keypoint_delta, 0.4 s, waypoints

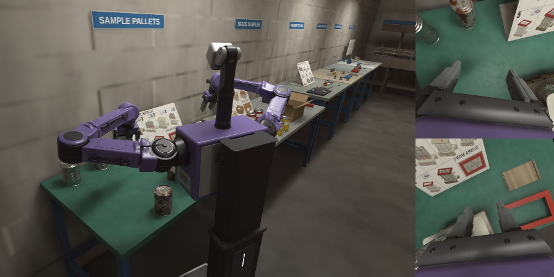R 24 506 1514, -28 89 36, 79 0 61, 50. L -369 595 1194, -21 89 41, 88 -1 47, 94. Base. Camera 847, 3 42 91, 100 -6 0

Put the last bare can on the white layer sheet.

R580618505501502482491502493 L385547493455501507494501455 B500500500
